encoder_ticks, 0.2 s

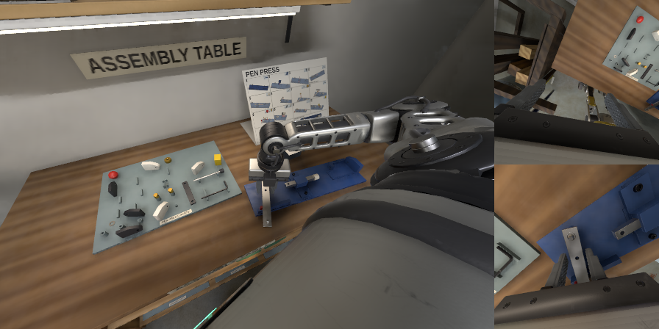R joints 35 73 -59 129 -115 82 94, 300 -280 893, 0 0 -100, -64 -77 0, 34. L joints -27 134 36 81 128 -97 17, 437 362 1250, 0 0 -100, 0 -100 0, 110. Torso joints 474. Base. Head -38 48. Camera 102 -49 1345, 53 -41 -74, -62 -79 0
2452,2876,1376,3521,741,2984,3115,34,1746,3569,2461,2967,3500,945,2240,110,474,0,0,2048,1614,2594

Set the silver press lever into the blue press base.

2458,2880,1382,3528,751,2993,3118,39,1746,3569,2461,2967,3500,945,2240,110,474,0,0,2048,1615,2594
